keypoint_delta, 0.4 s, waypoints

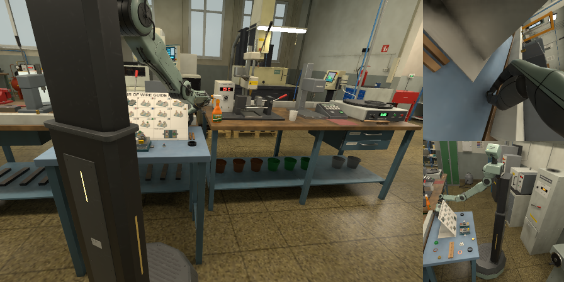R -166 436 1409, -6 91 40, -99 0 -14, 0, tips 20 44 148, 22 69 150, 8 53 85, -13 49 75. Base. Camera 1320, 2 37 93, 100 -5 0

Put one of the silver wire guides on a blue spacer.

R500494500t500506499i501494498m500500494r500501496 B500500500
